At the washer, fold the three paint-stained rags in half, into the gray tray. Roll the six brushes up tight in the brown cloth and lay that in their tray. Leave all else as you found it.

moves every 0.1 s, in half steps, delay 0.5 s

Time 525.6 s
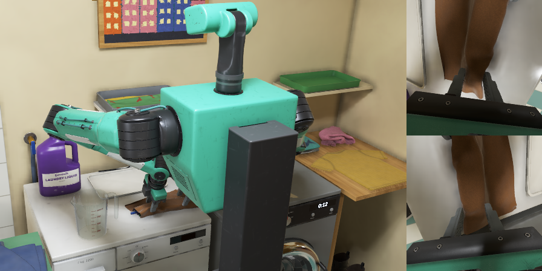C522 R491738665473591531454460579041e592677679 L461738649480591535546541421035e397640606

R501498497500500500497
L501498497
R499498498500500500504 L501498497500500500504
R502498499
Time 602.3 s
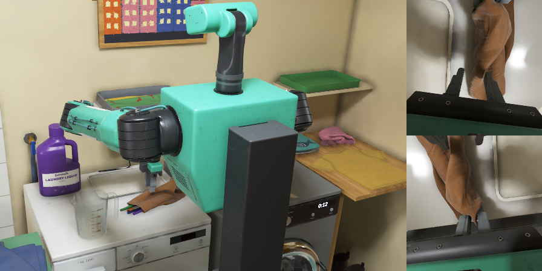C522 R482738695482598498447492584005e583666687 L456736679494600502550505414039e406638614

R506476486502502506497 L504482480502500499497
R505474482502502506500 L505486477
R505476482502500506500e511490503 L505490477500500500497
R501482483 L505494482
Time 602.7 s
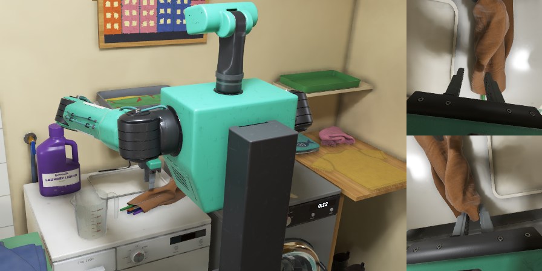C522 R483735697478598500449489585019e586665687 L456731678494600507550509414039e403634613

R501488489501500502500 L503496489
R500494494 L502498493
R501496496
hold
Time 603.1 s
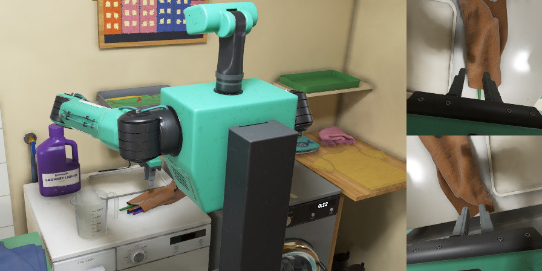C522 R484730695474597502451486586019e591664687 L456727675494599509550511414033e400631611

hold
R501500496500498500500 L498498492498500501500
R500502494500496500497 L492498488497500503497
R500506487502496499500 L487500479494500506500
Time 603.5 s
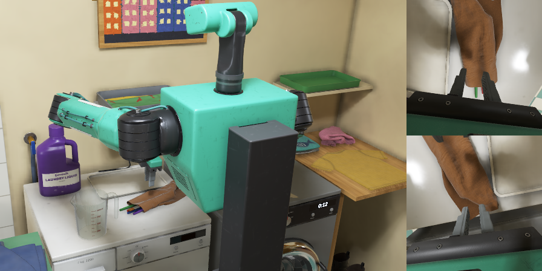C522 R485728692472596502452484586019e592663687 L457726673494599509550511414030e399631610

R500508481504494499497 L483502472490500509497
R501510477504492499497 L478502465487498511500e504490505
R501512477504492499497 L475502462483498512497
R501514477501492497497 L473504460483498512500
R501516479501490497497 L474506460483500514497
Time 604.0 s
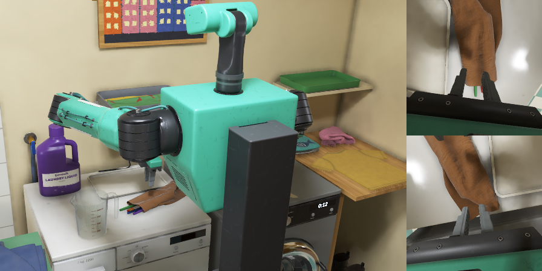C522 R485728692472596501450484585018e592663687 L456726672493599508550510414027e399631610

R500518481503490497500 L474510460483500514500
R500520481504492499497 L477514461483500514497
R499520484502492499500 L478516463485500511500
R500520485501492497500 L478516463485500511497
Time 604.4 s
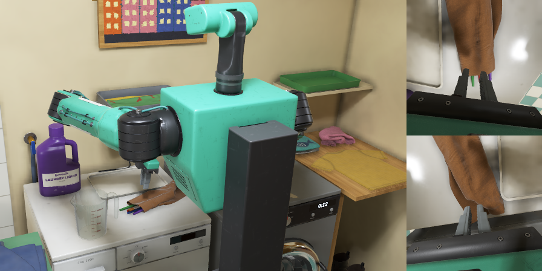C522 R485731688473596502446483582012e592665687 L452727665486599498550505413021e399629610

R500518487501492497500 L477514467487500511500
R501516489501494497500 L483512472489500510497e511504509
R501512491502496499500 L487510479492500507500
R500508494502498499500 L494504487495500504497
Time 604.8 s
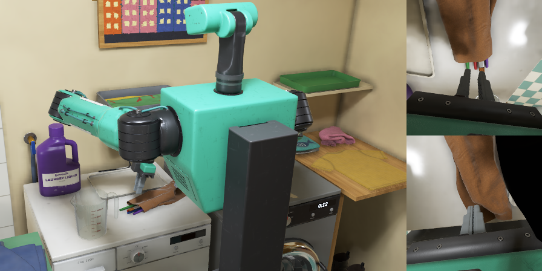C522 R485735684474597502440482578000e591666686 L446729657477596486550499413015e400629611

L497502490
L499500496500500500497
hold
L499498498
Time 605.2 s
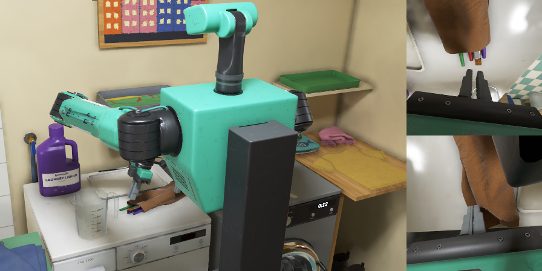C522 R485739682476597501436483575000e589668685 L442733650469592477550494413009e401630612

hold
R501498496498498501500 L497498497501498502500
R498498494 L494500496
R498500492496500501500 L490504495501494504500
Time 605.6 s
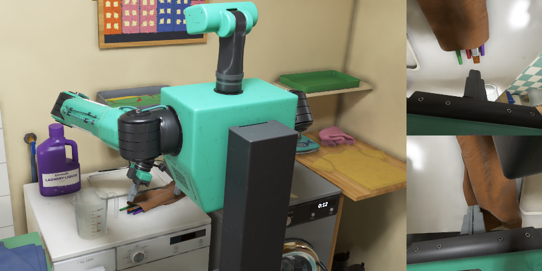C522 R485740681476597502435482574000e589668685 L441733649468591474550493414000e401631612

R497500490494500502500 L486506494501492504510
R496502489492500502500 L479506494500490506506
R494502487490498503500 L477506495500488506500
R493502485490498501500 L477508495502486506505
R493500485490498501500 L477508493502486506506
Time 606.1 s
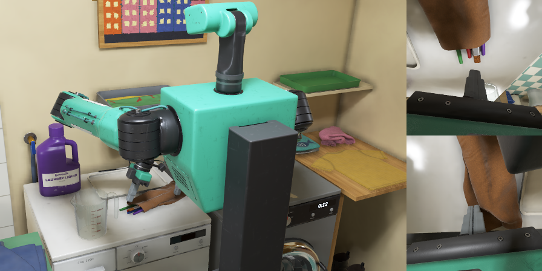C522 R485740681476597501434483573000e589668685 L440734649468591474551494414000e401631612

R493502485492500502500 L479510492502488506500
R494504487492500502500 L481510493502490506500
R494506487 L484512497501494504500
R494506489496500501500 L488516495501496502500
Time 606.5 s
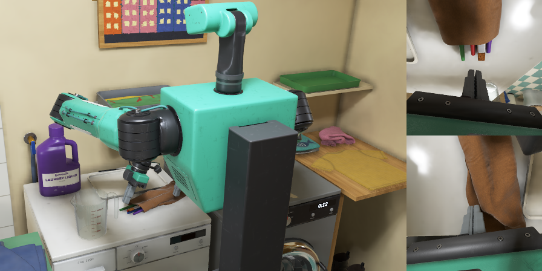C522 R484741679474596495434486574000e589669685 L437735648466590472557496418002e401632611

R495508491 L491518497
R494508494500500500500 L493518498
R494506494 L496516499
R494506496 L497514499e508508506
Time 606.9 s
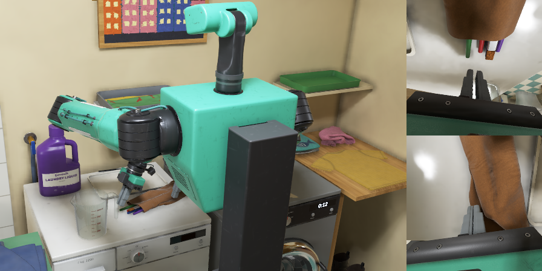C522 R482742677473596489434490575000e588670684 L432738647465589470564500423006e399633610

R493504498 L497512499
R494502500 L500510500
R496500501 L502508499
R496500501 L503506501
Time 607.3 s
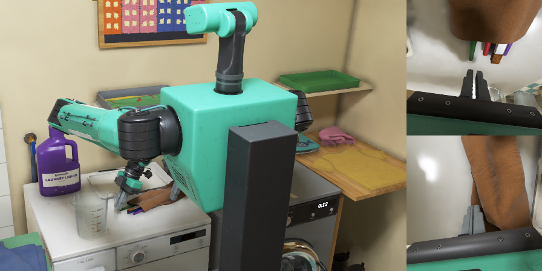C522 R481744675473595487434491575000e587672684 L430742647465588469566500425006e400636609

R498500501 L502504499
hold
L499500498
R499498498
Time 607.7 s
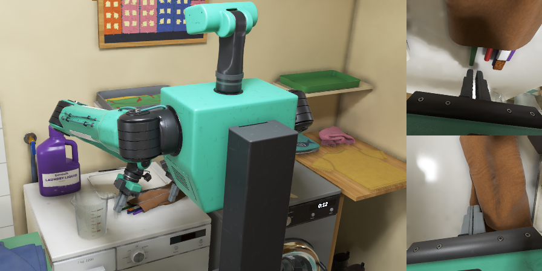C522 R480745675473595487434491575000e585672683 L429745647465588469566500425006e401637610

hold
hold
hold
R499500498
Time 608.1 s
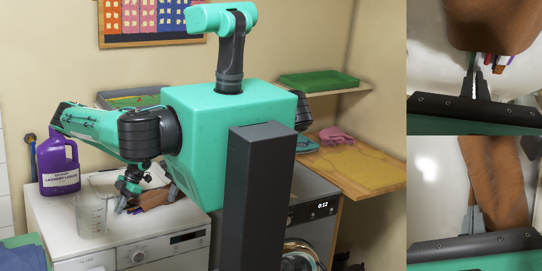C522 R479746675473595487434491575000e585673683 L429746647465588469566500425006e401638610

R499502498
hold
R501502497
R499502498
R499504496
hold
R499502496
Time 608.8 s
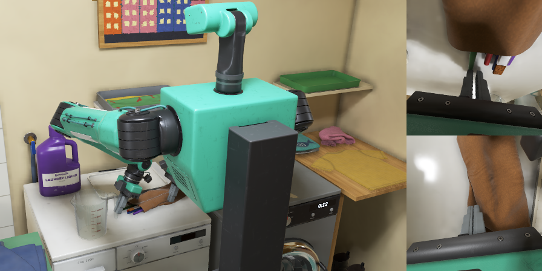C522 R479746676473595487434491575000e584673683 L429746647465588469566500425006e401638610

R499504498
hold
hold
hold
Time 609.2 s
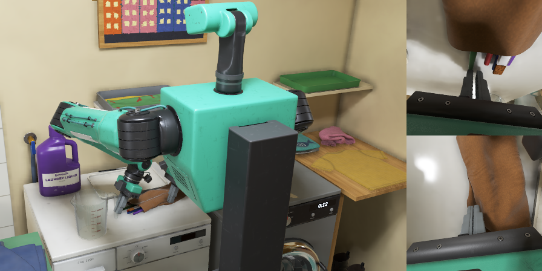C522 R479747675473595487434491575000e584673683 L429746647465588469566500425006e401638610

L502498499
R501502497
L503498501
L505498503
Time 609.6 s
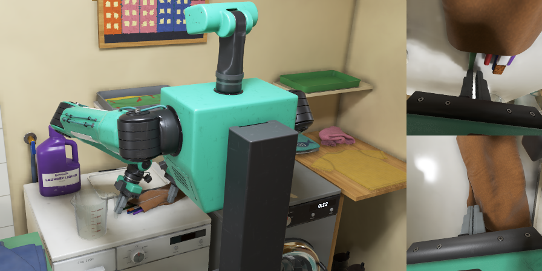C522 R478747675473595487434491575000e584673683 L429746647465588469566500425006e401638610

L508498504
L508498506502500499500
L508498506
L508498506501500497500
L510500505
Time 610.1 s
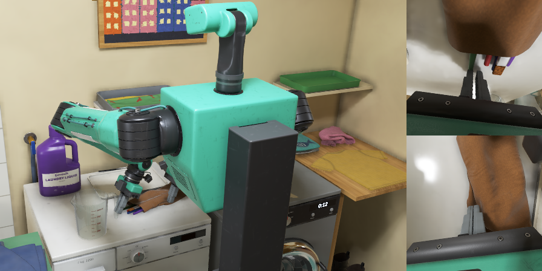C522 R478747675473595487434491575000e584673683 L430746648465588469566500425006e401639610

L510500505
L508498506502500499500
L508498506
L508498506502500499500
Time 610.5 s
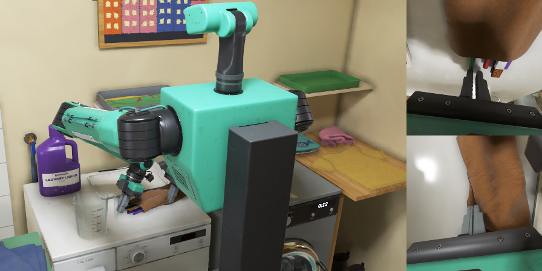C522 R478747675473595487434491575000e584673683 L431746649465589470566501425006e402639611

L508498506501500497500
L509498508
L509500508503500497500
L511500507
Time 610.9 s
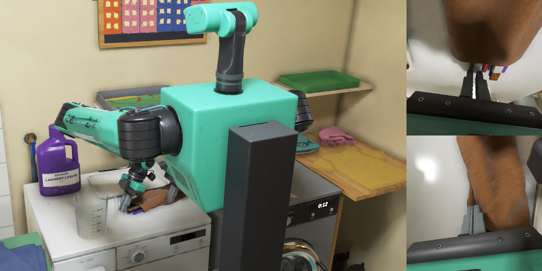C522 R478747675473595487434491575000e584673683 L433746651466589471566500425006e404640612

L508498506503500497500
L508498506503500497500
L508498506503500497500
L510498505503502497500
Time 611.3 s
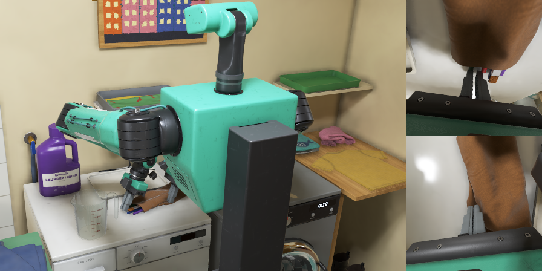C522 R478747675473595487434491575000e584673683 L435746653467590471566500425006e404640612

R501504497 L511498507503502495500
L509498508503500495500e503498503
R501502497 L509500508505498496500
L508498506505500496500
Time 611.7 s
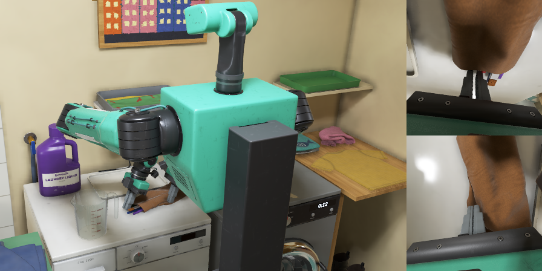C522 R478747675473595487434491575000e584673683 L437746655469591473566500425006e405640612

L508498504
L506498504501500497500
L505500503
hold
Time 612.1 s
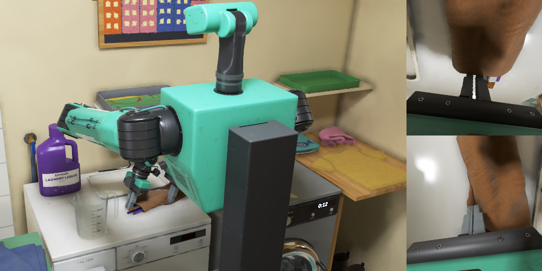C522 R478747675473595487434491575000e584673683 L439746656472593476566500425006e405640613

hold
hold
L499498496
L495498491499500503500
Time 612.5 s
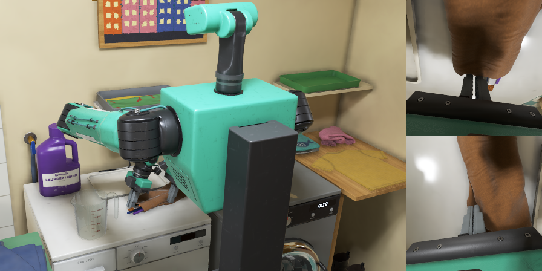C522 R478747675473595487434491575000e584673683 L440746658474594477566500425006e405640613

L489498487497500505500
L484498482496500506500
L480498477494500506500
L477498474492500509500
L477498474492500509500
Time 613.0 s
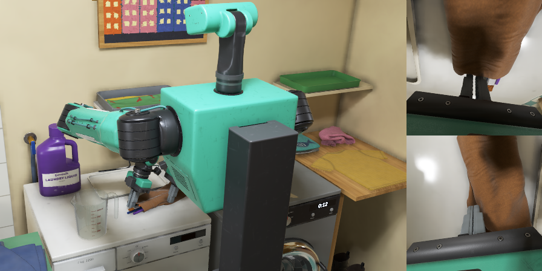C522 R478747675473595487434491575000e584673683 L440746658474594477566500425006e405640613

R501504497 L481496474492500509500
L486496475494500508500
R501502497 L493498477494500508500e506498504
L498500480494500506500e509498508
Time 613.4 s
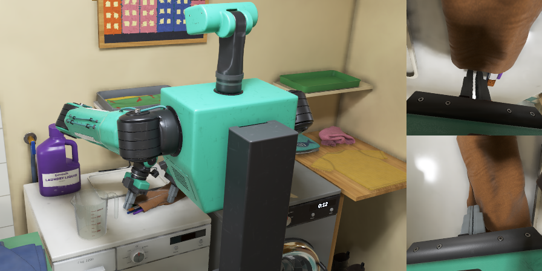C522 R478747675473595487434491575000e584673683 L437746654469591474566500425006e404640612

L505498482496500506500
L509498482
L510498484
L512500486
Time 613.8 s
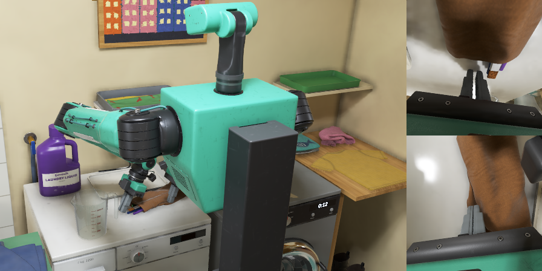C522 R478747675473595487434491575000e584673683 L433746649464588469566500424006e403640612

L515500487
L514500491
L513500494
L512500498501500497500
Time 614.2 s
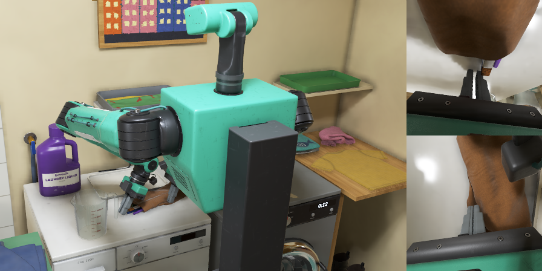C522 R478747675473595487434491575000e584673683 L434746645461586467565501424006e405639613

L511498503503500495500
L510498505504500494500
L508498506505500496500
L509500508505500496500
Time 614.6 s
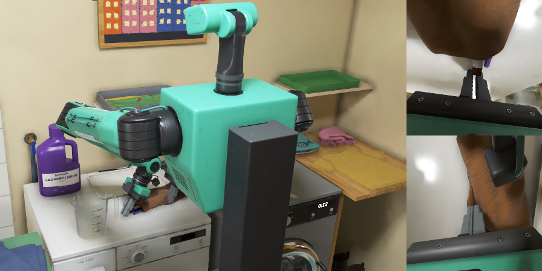C522 R478747675473595487434491575000e584673683 L437746643461586467566501424006e405640613

L511500507504500494500
L511498507503500495500
L508498506503500495500
L509500508505500496500
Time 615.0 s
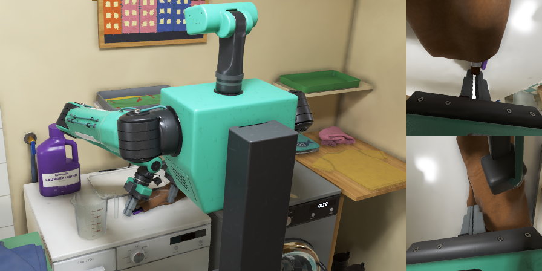C522 R478747675473595487434491575000e584673683 L439746644464588469566500424006e405640613

L508500506505500496500
L510498505503500495500
L508498504503500495500
L505498503
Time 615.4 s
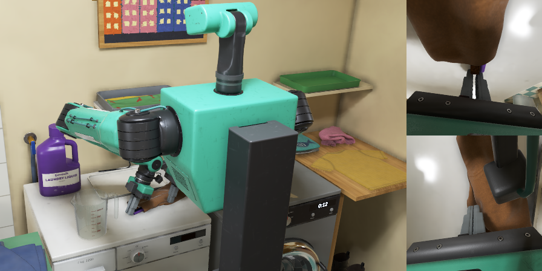C522 R478747675473595487434491575000e584673683 L441746646466590471566500425006e405640612

L503500501502500499500
hold
hold
hold
